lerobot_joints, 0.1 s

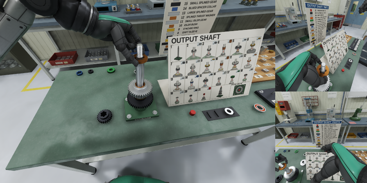R joints 124 69 -61 93 -71 86 -132, 502 -258 461, 0 61 -79, 100 0 0, 96, tips 15 -12 123, 21 106 124, 4 106 125, -13 107 122, -28 104 102. L joints 82 53 -45 123 85 -71 63, 473 42 269, -17 -58 -79, -96 27 1, 28, tips 14 -17 124, 15 -74 125, 6 -45 62, -10 -43 56, -22 -42 50. Torso joints 155. Base. Camera 192 10 432, 66 9 -75, 11 -99 -3
{"right_j1.pos": 124.4, "right_j2.pos": 68.7, "right_j3.pos": -61.1, "right_j4.pos": 93.1, "right_j5.pos": -70.8, "right_j6.pos": 85.9, "right_j7.pos": -132.5, "right_grip.pos": 100, "right_thumb_x.pos": 15.0, "right_thumb_y.pos": -12.0, "right_thumb_z.pos": 123.1, "right_index_x.pos": 21.1, "right_index_y.pos": 105.6, "right_index_z.pos": 124.2, "right_middle_x.pos": 4.0, "right_middle_y.pos": 106.2, "right_middle_z.pos": 125.3, "right_ring_x.pos": -12.5, "right_ring_y.pos": 106.7, "right_ring_z.pos": 121.6, "right_little_x.pos": -28.1, "right_little_y.pos": 104.4, "right_little_z.pos": 102.2, "left_j1.pos": 82.0, "left_j2.pos": 52.5, "left_j3.pos": -44.5, "left_j4.pos": 122.9, "left_j5.pos": 84.6, "left_j6.pos": -70.9, "left_j7.pos": 62.7, "left_grip.pos": 29, "left_thumb_x.pos": 14.5, "left_thumb_y.pos": -17.0, "left_thumb_z.pos": 124.3, "left_index_x.pos": 14.7, "left_index_y.pos": -73.7, "left_index_z.pos": 125.3, "left_middle_x.pos": 6.4, "left_middle_y.pos": -45.4, "left_middle_z.pos": 62.4, "left_ring_x.pos": -10.2, "left_ring_y.pos": -43.5, "left_ring_z.pos": 55.7, "left_little_x.pos": -22.0, "left_little_y.pos": -41.9, "left_little_z.pos": 50.4, "t1.pos": 155.5, "forward.pos": 0.0, "left.pos": 0.0, "turn_left.pos": 0.0}

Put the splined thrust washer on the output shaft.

{"right_j1.pos": 124.4, "right_j2.pos": 68.7, "right_j3.pos": -61.1, "right_j4.pos": 93.1, "right_j5.pos": -70.8, "right_j6.pos": 85.9, "right_j7.pos": -132.4, "right_grip.pos": 100, "right_thumb_x.pos": 14.9, "right_thumb_y.pos": -11.9, "right_thumb_z.pos": 123.1, "right_index_x.pos": 21.1, "right_index_y.pos": 105.6, "right_index_z.pos": 124.2, "right_middle_x.pos": 3.9, "right_middle_y.pos": 106.2, "right_middle_z.pos": 125.3, "right_ring_x.pos": -12.6, "right_ring_y.pos": 106.7, "right_ring_z.pos": 121.6, "right_little_x.pos": -28.2, "right_little_y.pos": 104.3, "right_little_z.pos": 102.2, "left_j1.pos": 79.6, "left_j2.pos": 53.6, "left_j3.pos": -45.0, "left_j4.pos": 123.9, "left_j5.pos": 83.3, "left_j6.pos": -69.0, "left_j7.pos": 62.1, "left_grip.pos": 13, "left_thumb_x.pos": 15.8, "left_thumb_y.pos": -36.7, "left_thumb_z.pos": 121.2, "left_index_x.pos": 17.2, "left_index_y.pos": -55.7, "left_index_z.pos": 121.6, "left_middle_x.pos": 6.5, "left_middle_y.pos": -44.6, "left_middle_z.pos": 63.1, "left_ring_x.pos": -10.3, "left_ring_y.pos": -43.7, "left_ring_z.pos": 55.6, "left_little_x.pos": -21.6, "left_little_y.pos": -42.0, "left_little_z.pos": 50.4, "t1.pos": 155.5, "forward.pos": 0.0, "left.pos": 0.0, "turn_left.pos": 0.0}
